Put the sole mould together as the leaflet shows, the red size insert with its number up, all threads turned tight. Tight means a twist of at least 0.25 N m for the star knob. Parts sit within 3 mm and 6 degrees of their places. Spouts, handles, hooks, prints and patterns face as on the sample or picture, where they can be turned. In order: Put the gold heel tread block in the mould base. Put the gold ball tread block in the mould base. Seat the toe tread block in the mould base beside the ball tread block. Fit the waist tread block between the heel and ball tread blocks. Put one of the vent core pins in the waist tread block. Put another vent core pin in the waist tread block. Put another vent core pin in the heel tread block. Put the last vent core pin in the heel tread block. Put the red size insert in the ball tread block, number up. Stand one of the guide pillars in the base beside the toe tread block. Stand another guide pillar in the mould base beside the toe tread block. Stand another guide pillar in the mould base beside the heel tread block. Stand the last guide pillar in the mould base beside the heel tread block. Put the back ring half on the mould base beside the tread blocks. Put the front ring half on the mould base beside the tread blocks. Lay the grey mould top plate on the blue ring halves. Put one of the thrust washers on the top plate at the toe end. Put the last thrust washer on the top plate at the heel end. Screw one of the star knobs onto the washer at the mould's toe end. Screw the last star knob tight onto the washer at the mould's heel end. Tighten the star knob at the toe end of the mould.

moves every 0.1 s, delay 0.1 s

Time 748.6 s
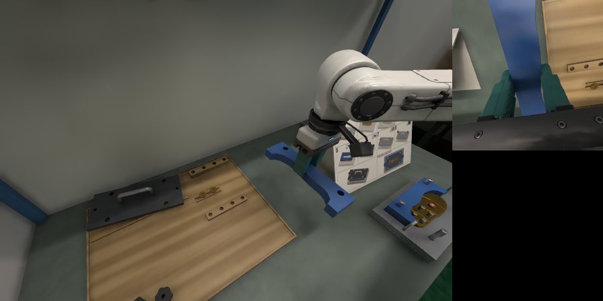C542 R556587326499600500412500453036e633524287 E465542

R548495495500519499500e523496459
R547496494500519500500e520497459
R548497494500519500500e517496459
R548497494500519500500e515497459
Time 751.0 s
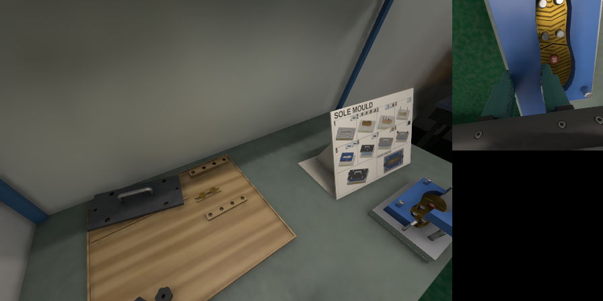C542 R663608311500600499452501588036e652537227 E465542

hold
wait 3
R499496500
hold
hold
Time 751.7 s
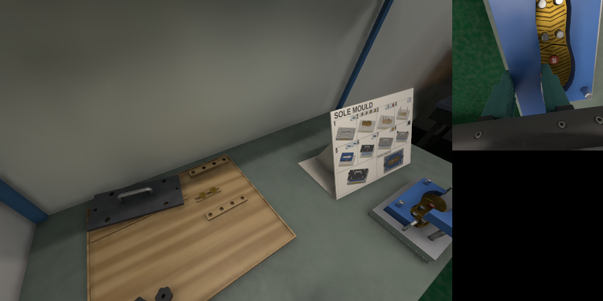C542 R663608311500600500452500588036e652537227 E465542

hold
R500503499
R500508499
R499508499
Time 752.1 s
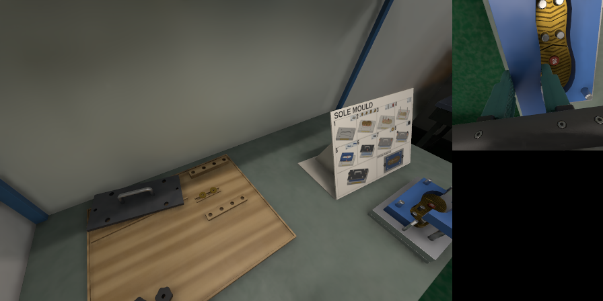C542 R663610311500600499452501588036e652537227 E465542

R500505500
R500509500e500503502
R500515500e499509500
R500519499e499511501
